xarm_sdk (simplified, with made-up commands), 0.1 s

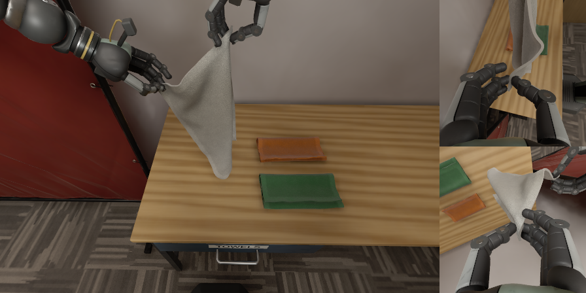R 571 -26 1288, 27 22 -94, 23 93 28, 0, tips 0 -2 140, 23 25 147, 0 16 143, -23 21 147. L 573 153 1175, 22 -69 -69, -97 -13 -19, 0, tips 0 6 142, 23 -19 147, 0 -10 146, -23 -16 147. Base. Head 0 49. Camera 133 2 1444, 66 0 -75, 0 -100 0
right.set_servo_cartesian([570.7, -25.9, 1288.1, 163.3, 11.7, 162.4])
right.set_gripper_position(3)
right.move_thumb(0.0, -1.7, 139.9)
right.move_index(23.0, 24.7, 146.7)
right.move_middle(0.0, 16.4, 143.4)
right.move_ring(-23.0, 21.4, 146.9)
left.set_servo_cartesian([573.0, 152.9, 1174.9, -164.6, -44.6, -93.6])
left.set_gripper_position(0)
left.move_thumb(0.0, 5.6, 142.1)
left.move_index(23.0, -19.2, 146.8)
left.move_middle(0.0, -9.6, 146.1)
left.move_ring(-23.0, -16.5, 146.6)
base.move(0.0, 0.0, 0.0)
head.move(0.1, 48.7)

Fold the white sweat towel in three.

right.set_servo_cartesian([576.2, -27.8, 1286.5, 161.6, 9.4, 153.1])
right.move_thumb(0.0, 6.3, 134.5)
right.move_index(23.0, 24.8, 146.8)
right.move_middle(0.0, 4.6, 138.8)
right.move_ring(-23.0, 21.3, 147.0)
left.set_servo_cartesian([577.9, 158.1, 1186.3, -164.4, -40.1, -93.5])
left.move_thumb(0.0, -6.5, 134.7)
left.move_index(23.0, -19.5, 147.0)
left.move_middle(0.0, 1.6, 141.8)
left.move_ring(-23.0, -16.6, 146.5)
base.move(0.1, -0.1, 0.0)
head.move(0.1, 48.8)
